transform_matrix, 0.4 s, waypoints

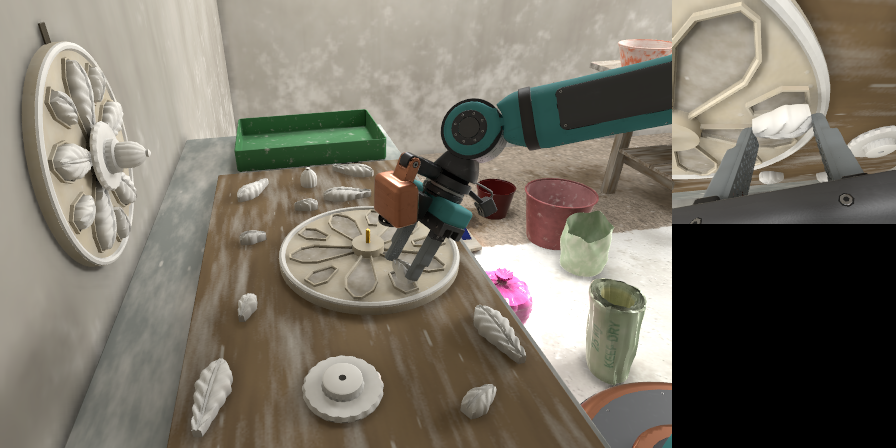R 620 -107 65, 46 23 -86, -45 89 0, 49. Camera 700 495 488, 3 -86 -50, -100 -2 -4
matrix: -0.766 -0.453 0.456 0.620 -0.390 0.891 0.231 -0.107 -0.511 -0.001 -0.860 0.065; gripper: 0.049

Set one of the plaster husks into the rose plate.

matrix: -0.764 -0.457 0.454 0.621 -0.394 0.889 0.233 -0.108 -0.511 -0.001 -0.860 0.056; gripper: 0.039
